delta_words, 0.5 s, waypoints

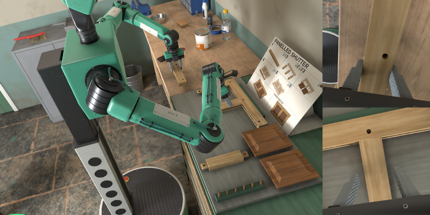R 171 920 1093, 33 94 7, 20 1 -98, 62. L -72 917 1454, 0 100 0, 98 0 19, 45. Base. Camera 1870, -11 64 76, 98 18 0

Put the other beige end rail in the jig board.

R left 24 up 27 near 84 tipaway 0 L up 1 tipaway 0 close 10 B500500500
